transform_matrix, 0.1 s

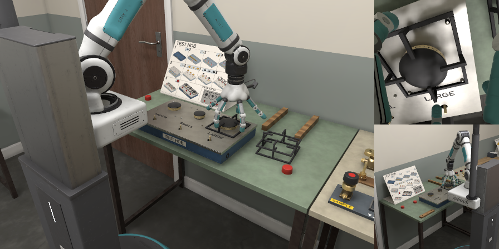R 489 -232 100, 0 0 -100, -95 -30 0, 145, tips 0 -81 147, 109 -35 133, 48 65 147, -47 65 146, -112 -37 129. Base. Camera -418 -760 632, 68 57 -47, 63 -77 -3
matrix: 0.305 -0.952 -0.005 0.489 -0.952 -0.305 -0.001 -0.232 -0.001 0.005 -1.000 0.100; gripper: 0.145; thumb: 0.000 -0.081 0.147; index: 0.109 -0.035 0.133; middle: 0.048 0.065 0.147; ring: -0.047 0.065 0.146; little: -0.112 -0.037 0.129
base: 0.000 0.000 0.000

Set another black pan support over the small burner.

matrix: 0.313 -0.950 -0.001 0.493 -0.950 -0.313 -0.007 -0.249 0.006 0.003 -1.000 0.119; gripper: 0.148; thumb: 0.000 -0.082 0.147; index: 0.113 -0.036 0.129; middle: 0.048 0.066 0.147; ring: -0.048 0.066 0.146; little: -0.113 -0.036 0.129
